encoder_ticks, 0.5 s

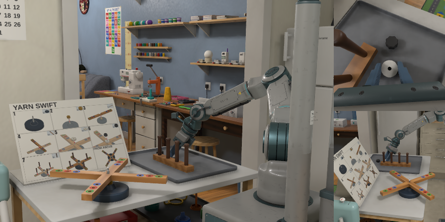R joints 56 65 60 90 126 -31 -13, 700 -137 860, 48 25 -84, 47 -88 0, 38. Torso joints 497. Camera -580 978 1310, 75 -64 -15, -64 -76 1
2689,2787,2734,3077,3482,1696,1897,38,497

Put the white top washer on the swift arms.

2727,2711,2807,3096,3539,1623,1887,28,497
